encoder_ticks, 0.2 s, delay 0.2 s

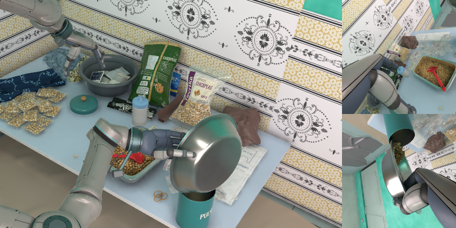R joints 75 39 96 100 -153 -96 -12, 686 -193 331, 65 -72 24, 67 40 -62, 0, tips 14 41 121, 17 53 120, 4 52 123, -13 53 119, -28 63 107. L joints 165 -18 -18 117 66 -30 -41, 542 253 343, 0 0 -100, -100 -9 0, 93, tips 15 10 122, 21 -103 119, 4 -105 123, -13 -106 119, -28 -102 98. Torso joints 384. Camera 224 -919 1095, 38 70 -60, 91 -41 9
2902,2494,3135,3188,308,956,1915,0,14,41,121,17,53,120,4,52,123,-13,53,119,-28,63,107,3926,1841,1846,3374,2802,1709,1578,93,15,10,122,21,-103,119,4,-105,123,-13,-106,119,-28,-102,98,384

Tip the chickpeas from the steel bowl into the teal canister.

2903,2498,3133,3190,302,962,1917,0,17,77,98,20,37,113,6,31,109,-12,49,118,-28,63,107,3927,1842,1846,3375,2802,1709,1577,93,15,10,122,21,-103,119,4,-105,123,-13,-106,119,-28,-102,98,384
